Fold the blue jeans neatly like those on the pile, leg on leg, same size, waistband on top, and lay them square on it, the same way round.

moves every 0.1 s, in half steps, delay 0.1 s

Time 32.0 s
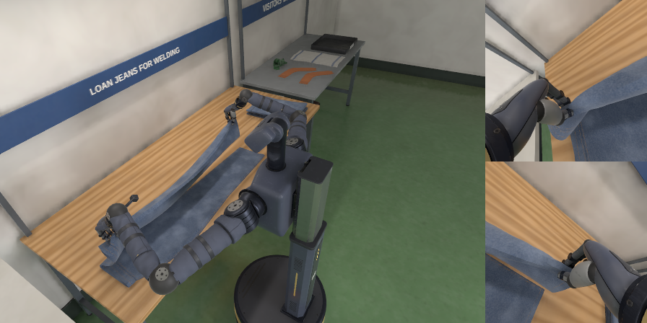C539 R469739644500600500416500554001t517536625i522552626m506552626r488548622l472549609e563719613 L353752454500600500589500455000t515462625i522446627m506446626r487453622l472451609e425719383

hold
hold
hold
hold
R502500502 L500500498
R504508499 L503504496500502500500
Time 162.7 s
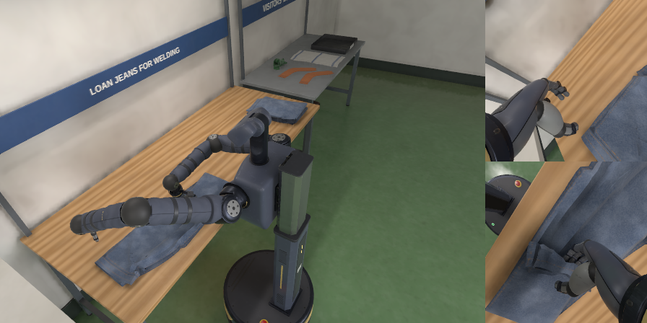C539 R422778520542563566466578447046t515516625i521577625m504577626r488578622l473579609e452721566 L327754458495600507561509421060t515490624i524416625m506416625r490460566l479461560e408672411

R499500496496500501500
R497500494496500503500
R495498493494500503500
R495498491495500505500
R494498489495500505500
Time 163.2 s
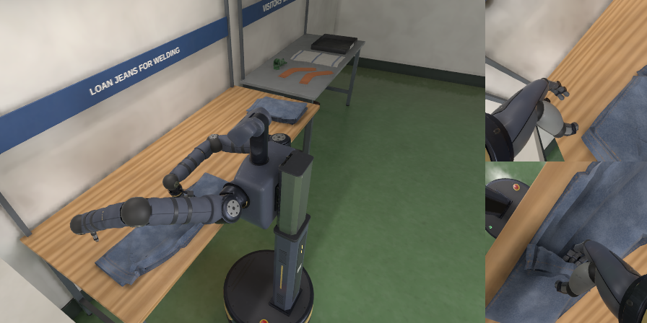C539 R421778518541566563465575444046t515516624i521577625m504577626r488578622l473579609e453721567 L327754458495600507561509421060t515490624i524416625m506416625r490460566l479461560e408672411

R492498487493500505500
R492498487493500505500
R492498489493500505500
R492498487493500505500
R492498487493500505500
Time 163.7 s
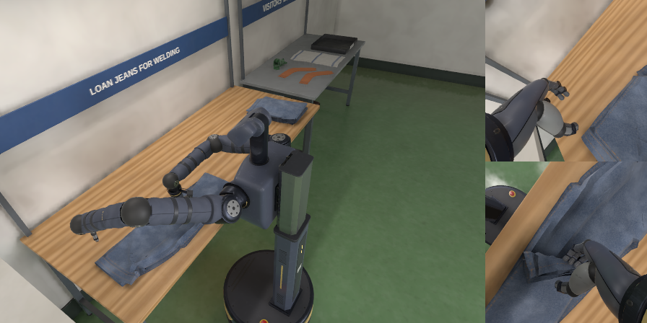C539 R419777514537572559461570440046t515516624i521577625m504577626r488578622l473579609e453722567 L327754458495600507561509421060t515490624i524416625m506416625r490460566l479461560e408672411

R492498489492500503500
R495498491492500503500
R495498493494500503500
R497500494
R500500498
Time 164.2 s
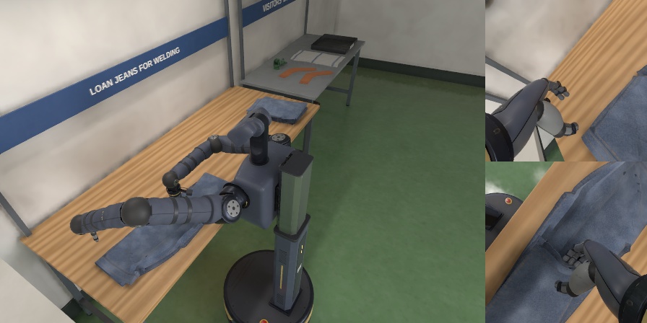C539 R417777512535576555459565436046t515516624i521577625m504577626r488578622l473579609e453722566 L327754458495600507561509421060t515490624i524416625m506416625r490460566l479461560e408672411

hold
hold
hold
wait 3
R492496487493500505500
R484494474487500510500
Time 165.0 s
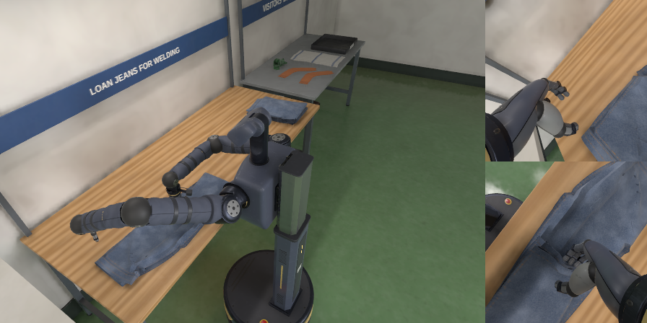C539 R416777510534578553459563434046t515516624i521577625m504577626r488578622l473579609e453722566 L327754458495600507561509421060t515490624i524416625m506416625r490460566l479461560e408672411

R485490476485500510500e500496502
R490484485485500510500
R495466495485500510500
R500448500485500508500e506472527
R502436502485500508500e509450535
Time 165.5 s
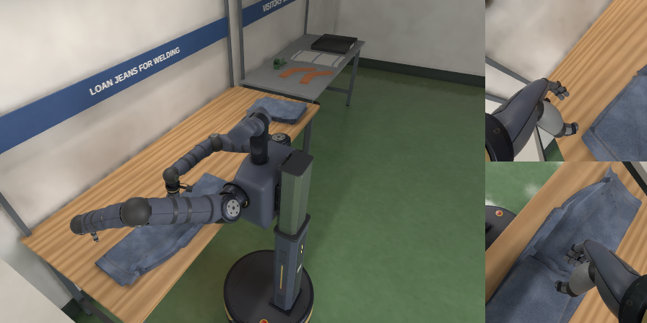C539 R413770506527587542454550427046t515516624i521577625m504577626r488578622l473579609e454719570 L327754458495600507561509421060t515490624i524416625m506416625r490460566l479461560e408672411

R503436504485500510500e510472533
R507448509487500508500
R512460517489500506500
R518466532489500506500
R526468545489500508500
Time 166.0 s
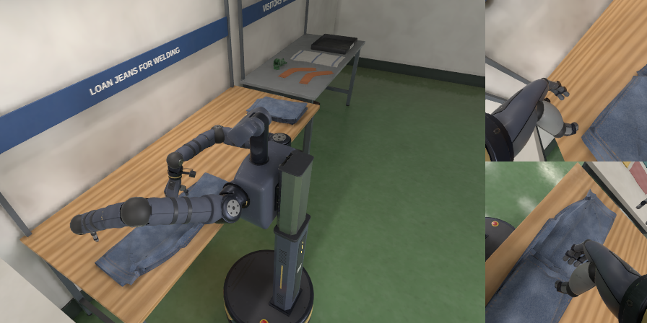C539 R415757509520593531450537421046t515516624i521577625m504577626r488578622l473579609e458715581 L327754458495600507561509421060t515490624i524416625m506416625r490460566l479461560e408672411

R538472557489500508500
R546474569489500506500
R549476576489500506500
R549480580489500506500
R551486580489500506500
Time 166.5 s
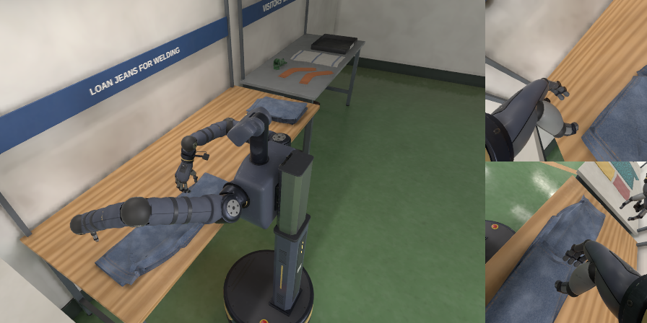C539 R427750528513597521448524418046t515516624i521577625m504577626r488578622l473579609e474718602 L327754458495600507561509421060t515490624i524416625m506416625r490460566l479461560e408672411

R549490578489500506500e588512571
R546494574489500506500
R544498569491500505500
R543500567493500505500
R543500567492500503500
